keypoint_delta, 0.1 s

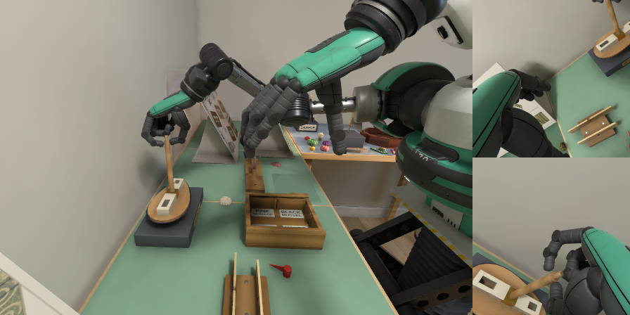R -159 197 491, -6 100 0, -100 -6 2, 1, tips 9 35 106, 27 57 107, 6 44 73, -10 41 65, -22 40 58. L 80 103 275, 0 100 0, 100 0 -3, 96, tips 15 12 123, 21 -106 124, 4 -106 125, -13 -107 122, -28 -104 102. Camera 406, 1 41 91, 100 -3 0

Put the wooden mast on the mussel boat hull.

R500500500495500500504500500t506506499i497494498r500500499l500500500 L500500500
